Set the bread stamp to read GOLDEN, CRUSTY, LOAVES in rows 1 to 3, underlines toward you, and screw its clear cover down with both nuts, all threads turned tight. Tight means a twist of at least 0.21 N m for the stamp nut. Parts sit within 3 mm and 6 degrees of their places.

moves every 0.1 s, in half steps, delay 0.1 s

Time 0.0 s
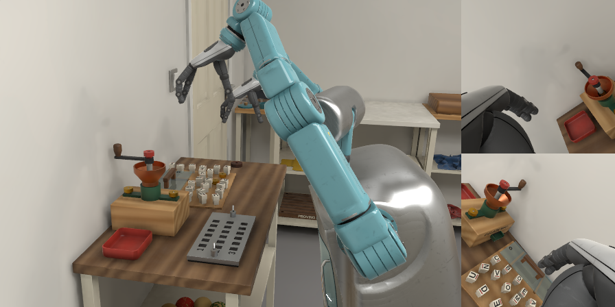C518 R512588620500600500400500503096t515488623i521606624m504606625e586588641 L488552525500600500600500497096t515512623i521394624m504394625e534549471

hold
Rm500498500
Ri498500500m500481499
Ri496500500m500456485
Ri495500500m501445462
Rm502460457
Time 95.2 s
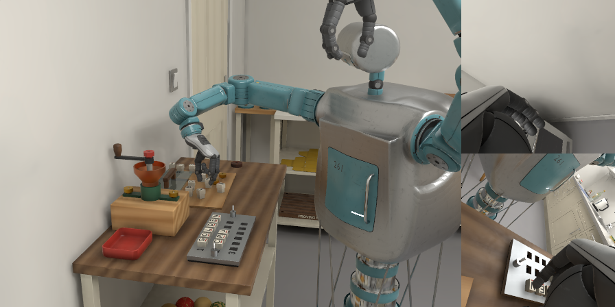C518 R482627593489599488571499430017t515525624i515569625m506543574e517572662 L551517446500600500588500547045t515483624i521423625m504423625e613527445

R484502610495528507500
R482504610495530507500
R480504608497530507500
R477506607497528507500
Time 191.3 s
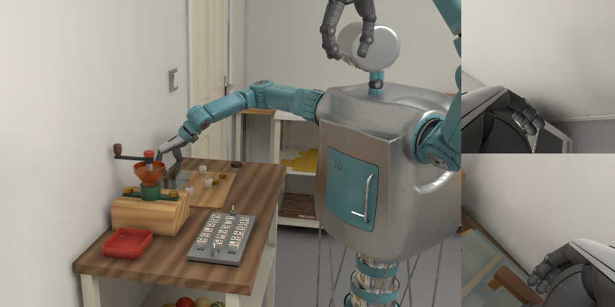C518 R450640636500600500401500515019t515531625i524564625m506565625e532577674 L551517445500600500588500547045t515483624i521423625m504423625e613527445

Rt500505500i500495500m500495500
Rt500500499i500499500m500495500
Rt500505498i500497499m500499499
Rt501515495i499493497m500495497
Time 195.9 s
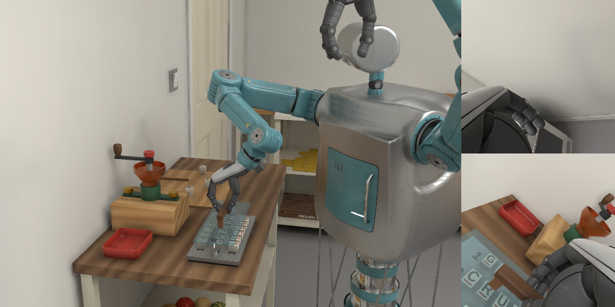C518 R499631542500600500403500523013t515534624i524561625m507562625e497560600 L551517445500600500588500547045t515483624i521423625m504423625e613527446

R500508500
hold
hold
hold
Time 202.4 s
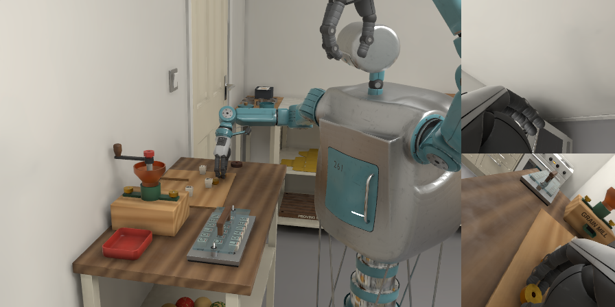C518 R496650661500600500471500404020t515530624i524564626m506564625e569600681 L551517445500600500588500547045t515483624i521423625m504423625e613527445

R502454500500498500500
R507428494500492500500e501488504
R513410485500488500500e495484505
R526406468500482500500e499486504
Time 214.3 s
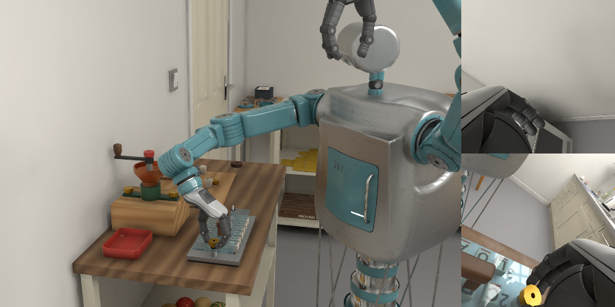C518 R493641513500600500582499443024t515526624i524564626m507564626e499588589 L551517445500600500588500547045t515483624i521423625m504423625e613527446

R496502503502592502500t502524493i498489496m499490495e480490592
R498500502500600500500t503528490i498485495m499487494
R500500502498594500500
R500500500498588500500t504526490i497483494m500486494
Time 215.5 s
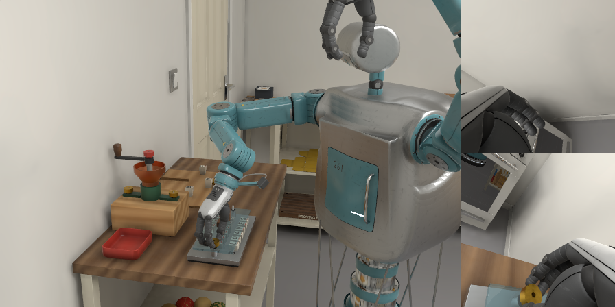C518 R492641513500600500418500443018t513530624i525563625m506562625e497586597 L551517446500600500588500547045t515483624i521423625m504423625e613527445

R502500500500600500500
R502500500502558502500
R500500500502522500500t504517495i497490497m500492497
Rt500503500i500498500m500499500
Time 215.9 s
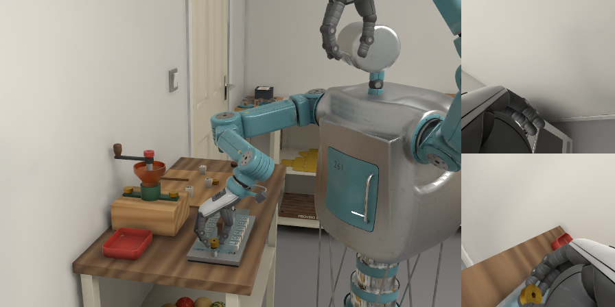C518 R492641513500600500400500496018t514530623i525562625m506562625e500588586 L551517445500600500588500547045t515483624i521423625m504423625e613527445

R502500500500502500500t500499500i500501500m500501500
Rt500499500i500501500m500502500
Rt500499500i500502500
Rt500498500i500502500m500502500
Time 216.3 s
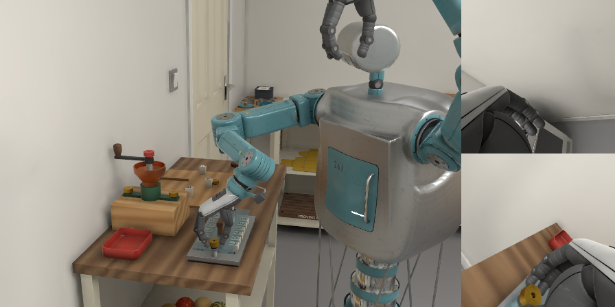C518 R493641513500600500400500497023t513527624i525565626m506565625e501588585 L551517445500600500588500547045t515483624i521423625m504423625e613527445

Rt501494500i500507500m500507500
Ri499508499m500508500
Ri499505500
R500500500502498500500t501499500i499501500m500502500
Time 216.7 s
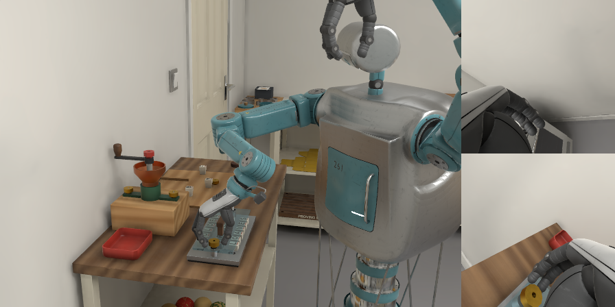C518 R493641513500600500400500497036t514522624i525573625m506573625e501588585 L551517445500600500588500547045t515483624i521423625m504423625e613527445

R498500500502464500500
R498500500500420500500e478482570
R498500502500394500500
R500500502500386498500
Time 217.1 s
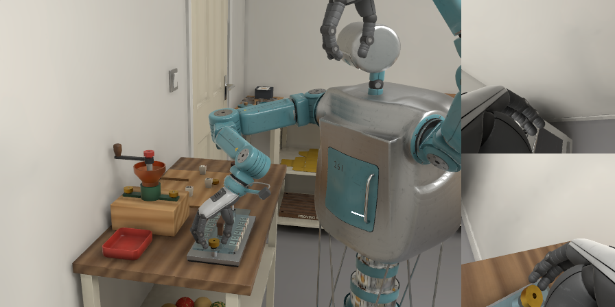C518 R493641513500600501412500452036t515522624i524572625m506573625e497586596 L551517446500600500588500547045t515483624i521423625m504423625e613527445

R500498500500392498500e489482576
R500498500498398500500e493470555
R498500502498406500500
R496500501498414498500
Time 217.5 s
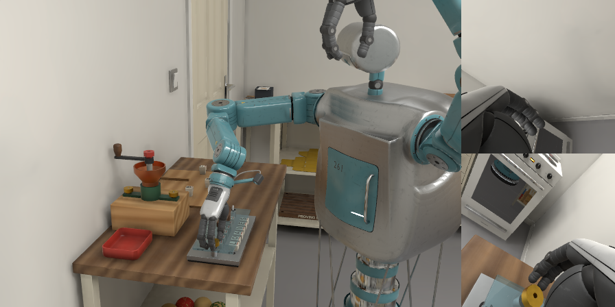C518 R493641514500600501476501403036t515522624i524572625m506573625e496581608 L551517445500600500588500547045t515483624i521423625m504423625e613527445

R496498499500420498500
R496498499500422500500
R500500498500418500500
R500500500498414500500e509548455
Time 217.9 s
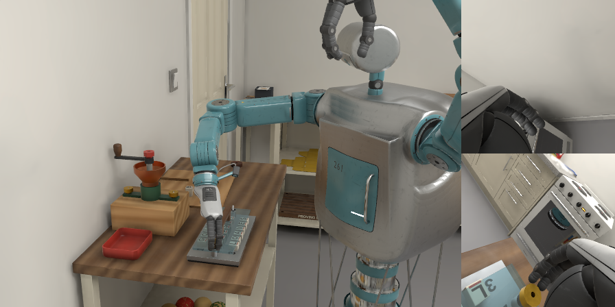C518 R492641513500600501533501406036t515522624i524572625m506573625e496584605 L551517445500600500588500547045t515483624i521423625m504423625e613527445

R502500500498404500500
R500502500500394500500t500501500i500498500m500499500
R500500498500394500500t500505500i500495500m500495500
R502500498500400502500i500495500
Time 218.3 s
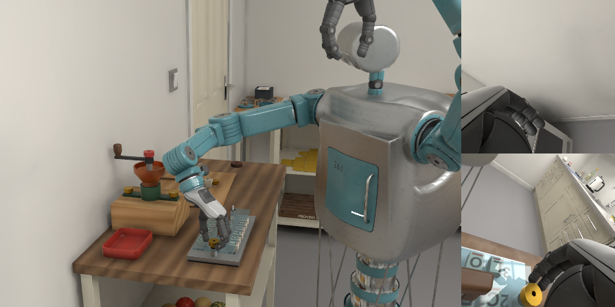C518 R492641513501600500583499445032t515523624i524570625m506571625e500589587 L551517445500600500588500547045t515483624i521423625m504423625e613527445

R500500498500418502500i500495500m500495500
R500500500502448502500t500503500i500495500m500495500
R498500500502478502500t500503500i500495500m500495500
R498500500501496504500t500500501i500497500m500495500
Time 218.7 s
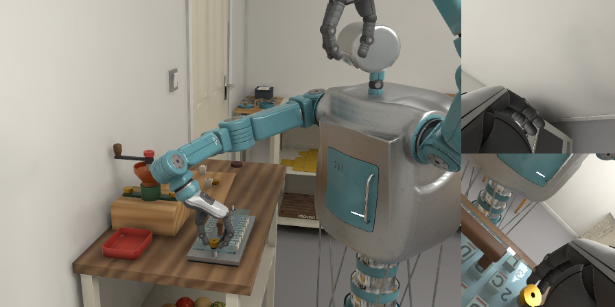C518 R493641513501600500598499482022t515527624i524564626m506564625e508587570 L551517445500600500588500547045t515483624i521423625m504423625e613527445

R498500500501520504500t500498500i499500499m500495500
R496500501502556502500t500501500i499497499m501500500e462510581
R496500503500582500500t501511497i499493498m500496498
R497500505500600500500t502522493i498487496m500490495
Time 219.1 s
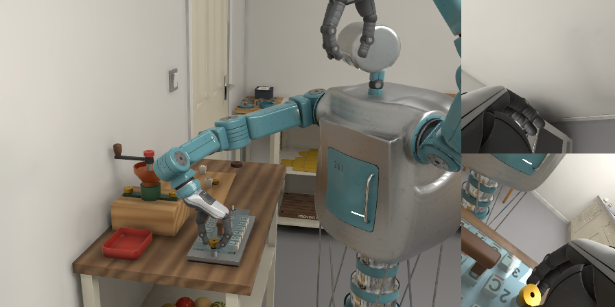C518 R492641513499600501583501444021t514528624i524564625m506563626e501589583 L551517445500600500588500547045t515483624i521423625m504423625e613527445

R498500502500608500500t504530489i497483495m499485493e470502623
R498500502498604500500
R501500504498596500500t504527490i497483494
R501500504498590498500m499487494
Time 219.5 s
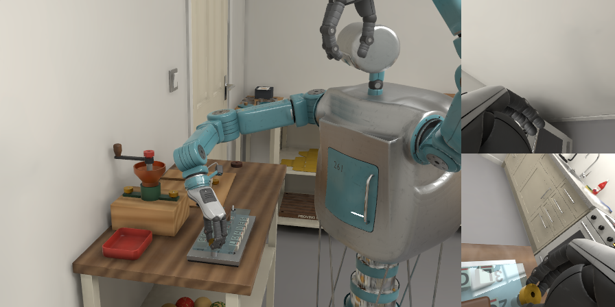C518 R492641513499600501532501405018t514530624i524563626m506562625e497588604 L551517445500600500588500547045t515483624i521423625m504423625e613527446

R502500502498586498500t505527490
R502500502500584498500
R502500502500584500500
R504500501500590500500
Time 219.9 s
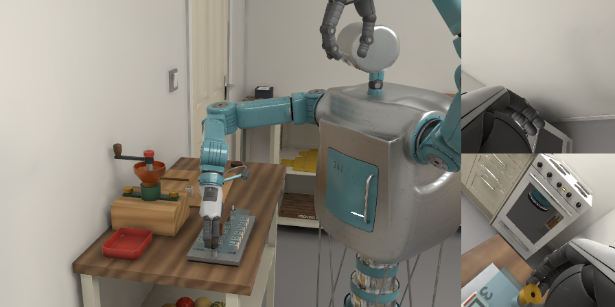C518 R492641513500600501464501407018t514530624i524563626m506562625e496584608 L551517445500600500588500547045t515483624i521423625m504423625e613527446

R504500501498596500500
R504500499498604500500
R504500499500612500500
R504500497500616502500e519518406
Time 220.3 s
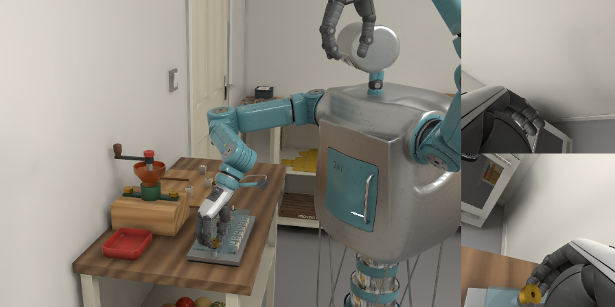C518 R492641514501600500410501457018t514529624i524563626m506562625e497588598 L551517446500600500588500547045t515483624i521423625m504423625e612527446

R502500498500616502500
R502500498500614502500e532502397
R504502497500614500500e534472399
R501502496502614502500e540454400
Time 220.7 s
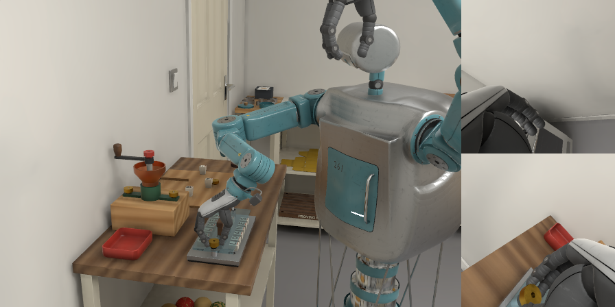C518 R493641514501600500407501537018t514529624i524563625m506561625e503588578 L551517446500600500588500547045t515483624i521423625m504423625e613527446

R501502496502616502500e548458404
R499500496500616502500e552482416
R499500496498606502500e552492428
R499500496500566502500
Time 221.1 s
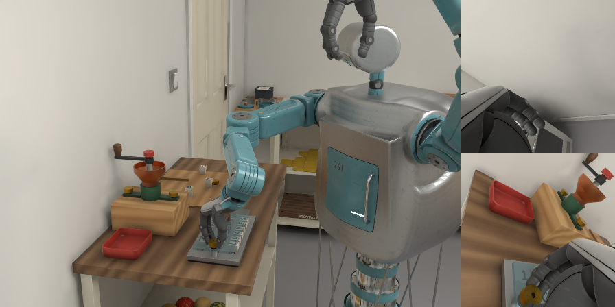C518 R493641513501600500453500588018t513529624i524563625m506561625e513583561 L551517445500600500588500547045t515483624i521423625m504423625e613527445

R499500496500528502500t505520493i498488496m500491496
Rt501506499i500496499m500497499
R498500498498504500500t500499500i500501500m500501500
Rt500499500i500501500m500501500
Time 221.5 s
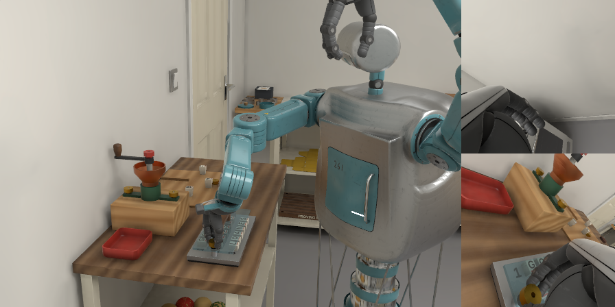C518 R493641513501600501465500594021t513528624i524564626m506563625e516583558 L551517446500600500588500547045t515483624i521423625m504423625e613527445

Rt500498500i499501500m500501500
Rt500498500i500502500m500502500
Rt501494500i500506500m500507500
R500500498t501494500i500507499m500509499
Rt501497500i500505500m500506500
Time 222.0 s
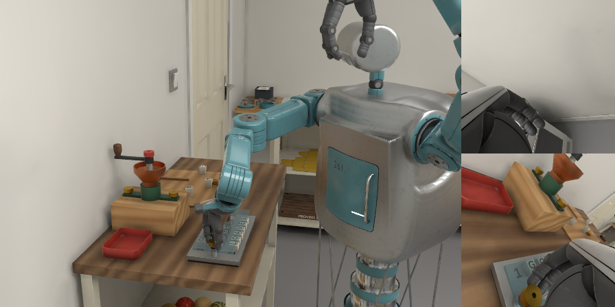C518 R493641513500600500466500594030t514523624i524569626m506568625e516583558 L551517445500600500588500547045t515483624i521423625m504423625e613527445

Rt501499500i500502500
R500500500500474502500
R500500500500430500500t501500500e463478540
R500500502500400500500
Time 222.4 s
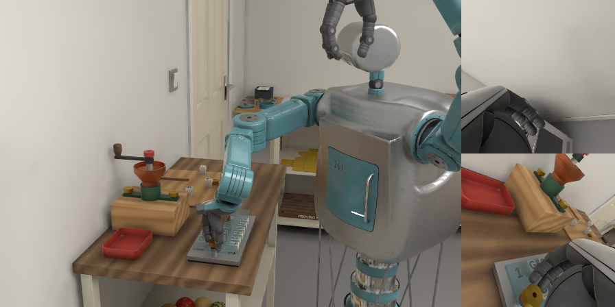C518 R493641513500600500453500588036t515521624i524572626m506573625e512581562 L551517445500600500588500547045t515483624i521423625m504423625e613527445

R501500504500388500500
R500500502500386500500e453466577
R500500500500388498500
R502500502500388498500e463470585
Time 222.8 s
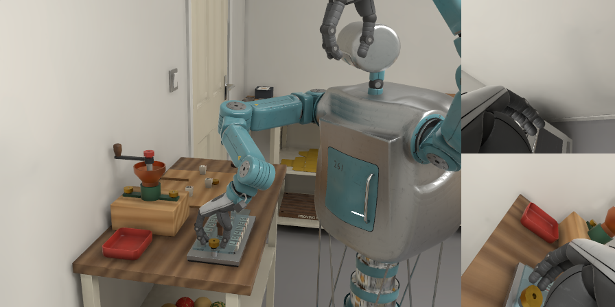C518 R492641513499600500404499527036t515521624i524572626m506573625e502574578 L551517445500600500588500547045t515483624i521423625m504423625e613527445

R502500502500388498500
R502500502500386500500e474480591
R500500500500386500500
R500500500500394498500
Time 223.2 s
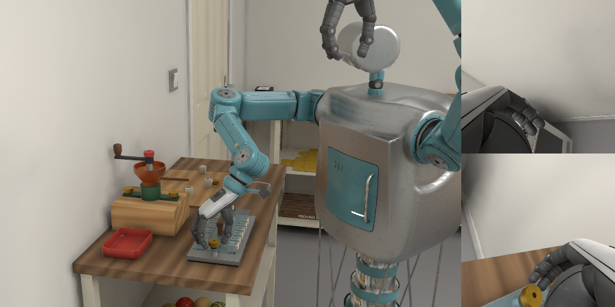C518 R493642513499600501421500439036t515521624i524572626m506573625e497570596 L551517445500600500588500547045t515483624i521423625m504423625e613527445

R498500500500406498500e495482554
R498500500500414498500e501466524
R498498498498424498500
R496498499498434498500
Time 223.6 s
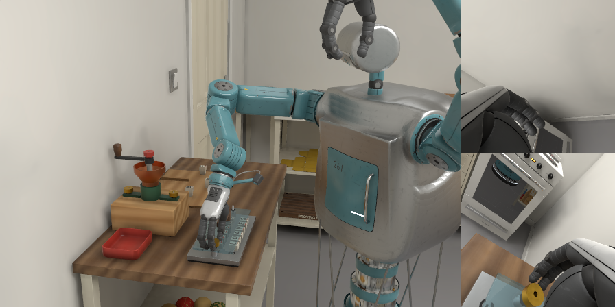C518 R493642514500600501467501406036t515521624i524572626m506573625e496565603 L551517446500600500588500547045t515483624i521423625m504423625e613527445

R496498499498440500500
R497498496498438500500e495558507
R500500498500432500500e496590501
R500502500500424500500e503596483
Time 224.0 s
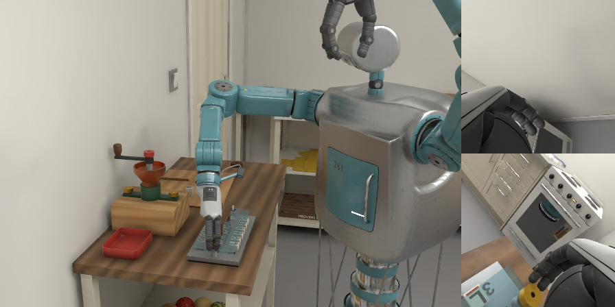C518 R492641513500600500512500401036t515521624i524572626m506573625e496576605 L551517445500600500588500547045t515483624i521423625m504423625e613527445

R500502500500414500500
R500500500500400502500
R502500498498392502500t500503500i500496500m501496500
R500502498500396500500t500505500i500495500m501495500
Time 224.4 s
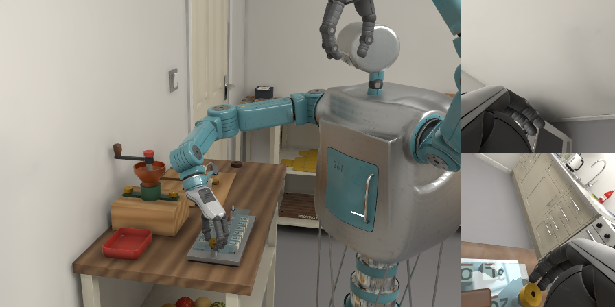C518 R492641513500600500570500429036t515521624i524572626m506572625e499586590 L551517446500600500588500547045t515483624i521423625m504423625e613527445

R500502498500404502500i500495500m500495500
R500500500500430502500t500504500i500494500m500494500
R500498500500462502500t500503500i500494500m500494500
R498498502t500503500i500494500m500494500
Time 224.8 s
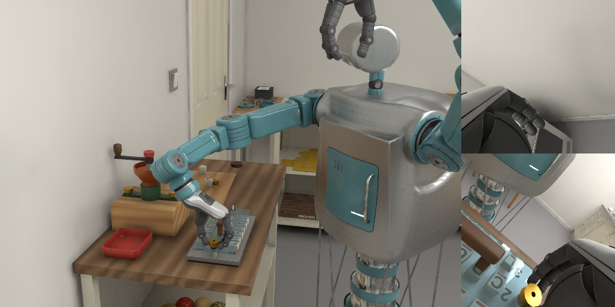C518 R493642513501600499598499479024t515527624i524565626m507565626e507586571 L551517445500600500588500547045t515483624i521423625m504423625e613527445

R498500502503502504500t500499500i500499499m500494499
R496502501503534504500t500503499i500496499m500498499
R496502501502568502500t501515496i499491497m499494497e457504597
R496500503500590500500t503526492i498486496m499489495
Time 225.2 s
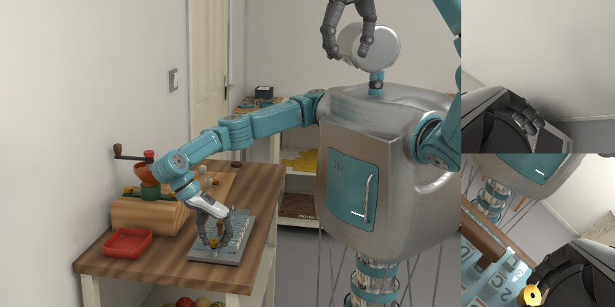C518 R492642513500600501592501460020t514528624i524563626m506562625e502586580 L551517445500600500588500547045t515483624i521423625m504423625e613527445

R497498505500604500500t504528489i497484494m499487493
R499498504498608500500t505528489i497483494m499485493e471482616
R501498504498600500500t505527490i497482494
R501498504498588500500e490454559
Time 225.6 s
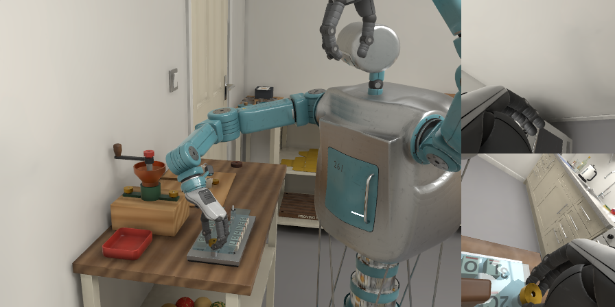C518 R492642513499600501549501413017t514530624i525563626m506561625e496583602 L551517445500600500588500547045t515483624i521423625m504423625e613527445

R502498502500580498500
R503500504500576498500
R505500503498574498500e499478513
R505500503498574500500
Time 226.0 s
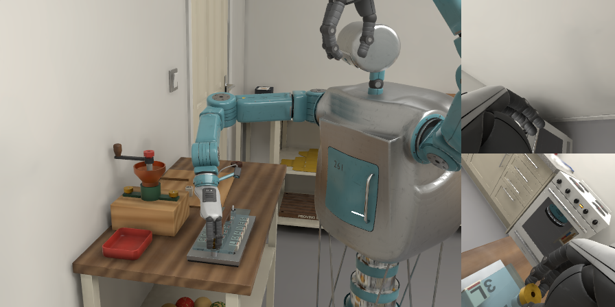C518 R492642513500600501494501400017t514530624i526563626m505561625e496575607 L551517445500600500588500547045t515483624i521423625m504423625e613527445

R505500503500580500500
R504500501500586500500
R504500499498596500500
R504500499498606500500t506528489i495482493m500487494
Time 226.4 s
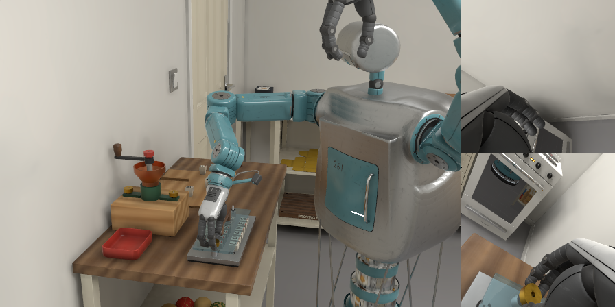C518 R492642513500600501439501420017t514530624i526563626m505561625e496578602 L551517445500600500588500547045t515483624i521423625m504423625e613527445

R504500499498614500500e515518413
R504500497500616500500
R504500497500614502500
R502500498500614502500e537522404
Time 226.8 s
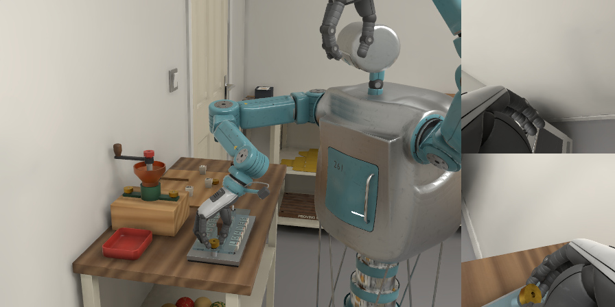C518 R492642514501600500401501489017t514529624i523563626m505560625e500583584 L551517446500600500588500547045t515483624i521423625m504423625e613527445

R502502498500616502500e543498403
R501500496500616502500e548486408
R499500496500614502500
R499500496500614502500e557506423
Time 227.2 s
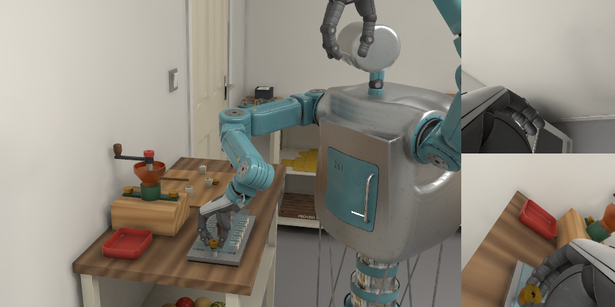C518 R493642513501600501432500573017t514530624i523563626m505560625e510583566 L551517446500600500588500547045t515483624i521423625m504423625e613527445

R499500496498584502500
R499500496498540502500t506525491i498484494m500489495
R498500498498512502500t503512497i499492498m500495498e506494491
R498500498500504502500t500499500i499500500m500500499
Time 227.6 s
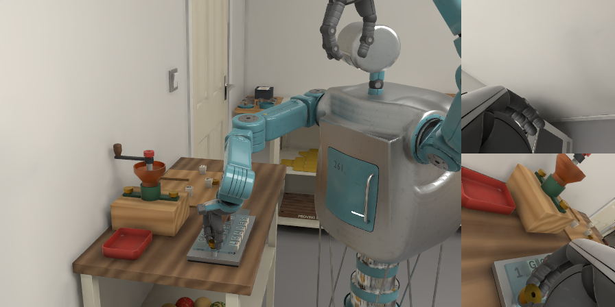C518 R493642513501600500464500593018t514529624i524563626m505560625e515583559 L551517446500600500588500547045t515483624i521423625m504423625e613527445

R497500496i499501500m500501500
Rt500499500i500502500m500501500
R498500498498500500500t500498500i500502500m500502500
Rt500496500i500503500m500503500
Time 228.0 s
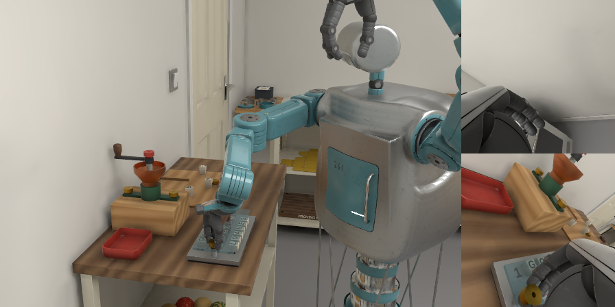C518 R493642513500600501465499594022t514527624i523566626m505563625e516583558 L551517446500600500588500547045t515483624i521423625m504423625e613527445

Rt501493500i500507500m500509500
Rt501495500i500506499m501509500
Rt501498500i500503499m501505500
hold
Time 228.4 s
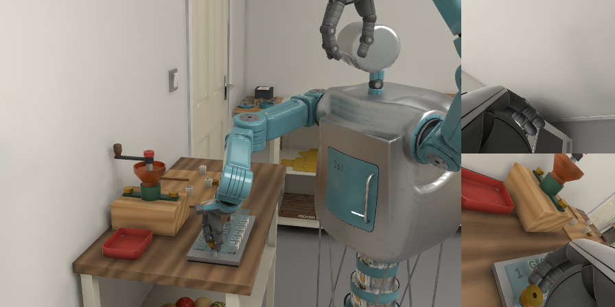C518 R492642513500600500465500594036t514521624i523572625m506572625e516582558 L551517445500600500588500547045t515483624i521423625m504423625e613527445

R500500500500472500500
R500500500500428500500
R500500502500398500500e450470564
R500500502500388500500
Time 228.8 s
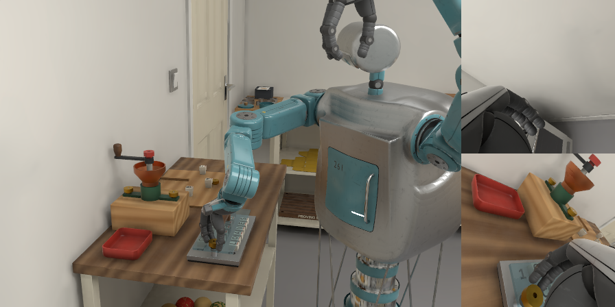C518 R492642513500600500429500570036t515522624i523572625m506572625e509579566 L551517445500600500588500547045t515483624i521423625m504423625e613527445

R502500502500386500500
R502500502500386500500e458468582
R502500502500388498500
R502500502502388498500e468474592
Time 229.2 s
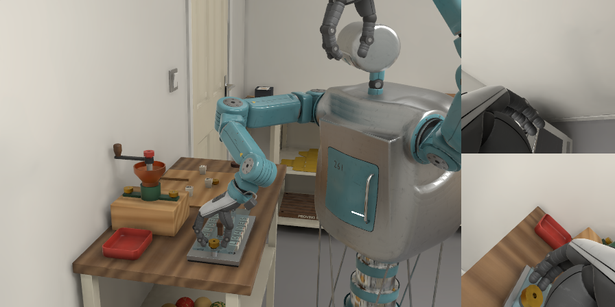C518 R492642513500600500400500494036t515522624i523572625m506572625e500573583 L551517445500600500588500547045t515483624i521423625m504423625e613527445

R500500502500388500500
R500500500500386500500e481484588
R500500500500394498500
R498500500500406498500e496474550
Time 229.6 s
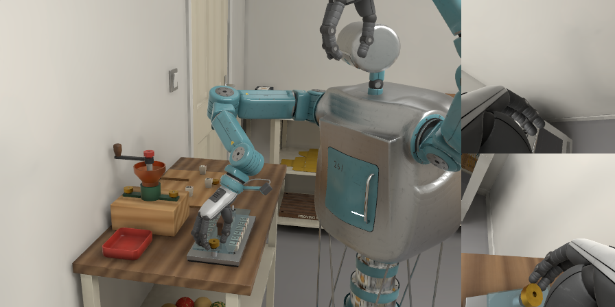C518 R493642513499600501429500430036t515522624i523572625m506572625e496569600 L551517446500600500588500547045t515483624i521423625m504423625e613527445

R498500500500416498500
R498498498500426498500
R498498498498434498500
R495498497498440500500
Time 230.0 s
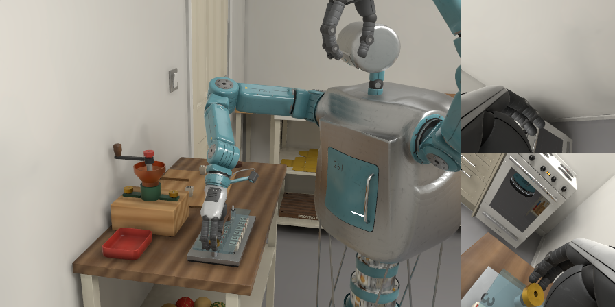C518 R493642514500600501480501402036t515522624i523572625m506572625e496566604 L551517445500600500588500547045t515483624i521423625m504423625e613527445

R497500496498438500500e495558507
R500500498500430500500e498588500
R500502500500422500500e505594483
R500500500500414500500
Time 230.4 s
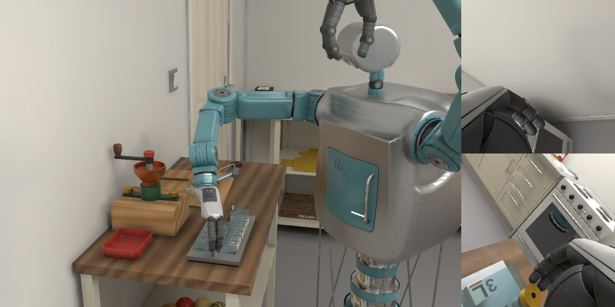C518 R492641513500600501527500404036t515522624i523572625m506572625e496581603 L551517445500600500588500547045t515483624i521423625m504423625e613527445

R500502500500400502500
R500500498500392502500t501505500i500496500m500496500
R500502498500396500500t501506500m500495500
R500500498500406500500i500496500m500495500
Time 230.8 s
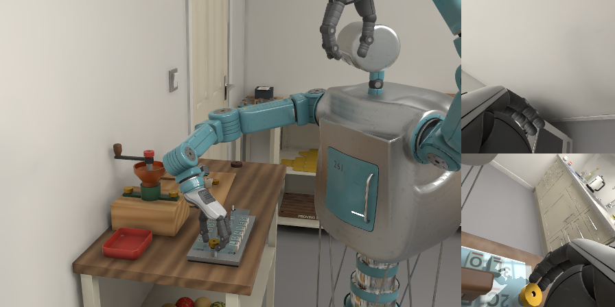C518 R492642513500600500583500445031t515524624i523570625m506570625e501587583 L551517445500600500588500547045t515483624i521423625m504423625e613527445

R502500502500434502500t500504500i500496500m500495500
R502498502501464504500t500504500i500496500m500495500
Rt500499500i500496500m500495500
R498500500502506502500i500498500m500498500
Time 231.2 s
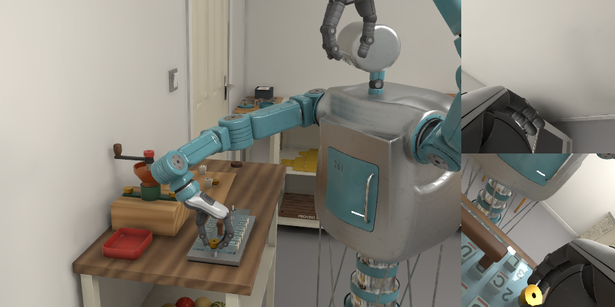C518 R493642513501600499598499483023t515527625i524565625m506564626e507586571 L551517446500600500588500547045t515483624i521423625m504423625e613527445

R496502501502540502500t501511497i500496499m500496498
R496500501500572502500t502522493i499491497m500491495e452504604
R498500502500594500500t503530489i498486495m500487494
R501498504500608500500t503527490
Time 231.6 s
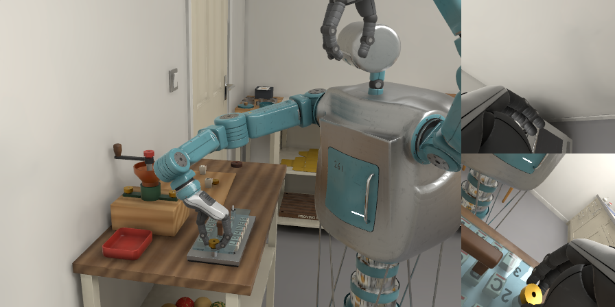C518 R492642513499600501582501442018t514530623i524564625m506562625e500587587 L551517445500600500588500547045t515483624i521423625m504423625e613527445

R500498502498608500500t504527490i497485495m499486494e476480609
R500498502498596500500e484458581
R500498502498586498500t505527490
R502498502498578498500
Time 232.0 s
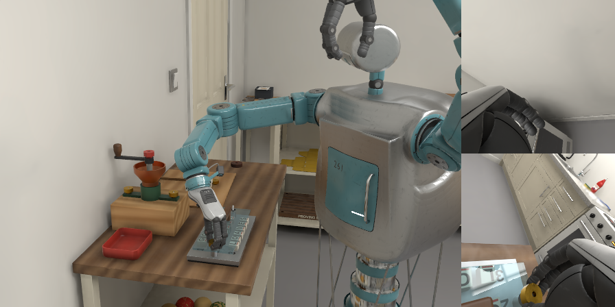C518 R492642513499600501525501403018t514531624i523564625m506562625e496580605 L551517445500600500588500547045t515483624i521423625m504423625e613527445

R502498502498574498500
R504500501500570500500e500480508
R504500501500572500500
R504500501500580500500
